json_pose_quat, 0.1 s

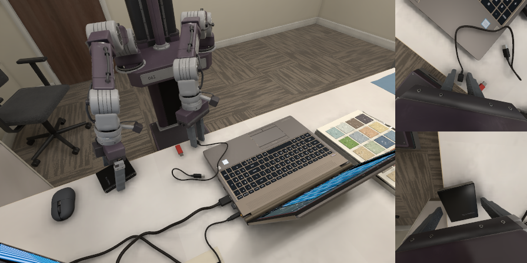R 581 -358 16, 8 -28 -96, 97 26 0, 110. L 569 -58 17, 15 -2 -99, 48 -87 9, 31. Camera 1038 -205 555, -67 22 -71, 38 92 -8
{"right": {"position": [0.581, -0.358, 0.016], "rotation": [0.118, 0.602, 0.785, -0.088], "gripper": 0.110}, "left": {"position": [0.569, -0.058, 0.017], "rotation": [0.027, 0.965, 0.250, 0.071], "gripper": 0.031}}

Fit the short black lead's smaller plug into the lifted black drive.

{"right": {"position": [0.582, -0.358, 0.016]}, "left": {"position": [0.569, -0.057, 0.016]}}
